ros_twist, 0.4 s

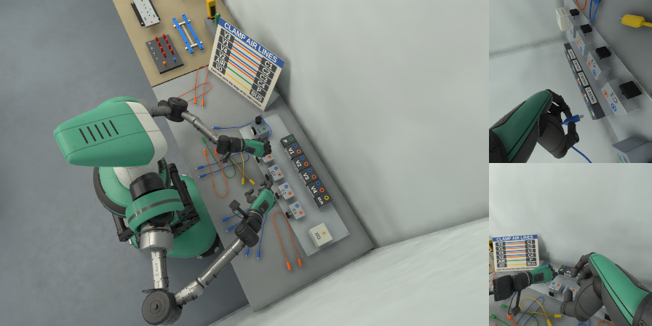R 410 -261 320, 8 71 -70, 98 9 20, 15, tips 17 26 106, 17 68 107, 6 44 75, -10 40 66, -21 39 59. L 575 -50 142, 82 36 -45, -40 91 -1, 0, tips 19 -35 107, 19 -56 108, 7 -45 63, -10 -43 56, -22 -42 51. Base. Camera 222 -551 1425, 16 33 -93, 90 -43 0

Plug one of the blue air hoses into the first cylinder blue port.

right_twist: {linear: {x: 0.000, y: 0.000, z: 0.000}, angular: {x: 0.00, y: 0.00, z: 0.00}}
right_gripper: {position: 0.015}
right_thumb: {thumb_x: 0.000, thumb_y: 0.000, thumb_z: 0.000}
right_index: {index_x: 0.000, index_y: 0.000, index_z: 0.000}
right_middle: {middle_x: 0.000, middle_y: 0.000, middle_z: 0.000}
right_ring: {ring_x: 0.000, ring_y: 0.000, ring_z: 0.000}
right_little: {little_x: 0.000, little_y: 0.000, little_z: 0.000}
left_twist: {linear: {x: 0.040, y: -0.011, z: -0.089}, angular: {x: 0.06, y: -0.11, z: -0.04}}
left_gripper: {position: 0.000}
left_thumb: {thumb_x: 0.000, thumb_y: 0.000, thumb_z: 0.000}
left_index: {index_x: 0.000, index_y: 0.000, index_z: 0.000}
left_middle: {middle_x: 0.000, middle_y: 0.000, middle_z: 0.000}
left_ring: {ring_x: 0.000, ring_y: 0.000, ring_z: 0.000}
left_little: {little_x: 0.000, little_y: 0.000, little_z: 0.000}
cmd_vel: {linear: {x: 0.000, y: 0.000}, angular: {z: 0.000}}
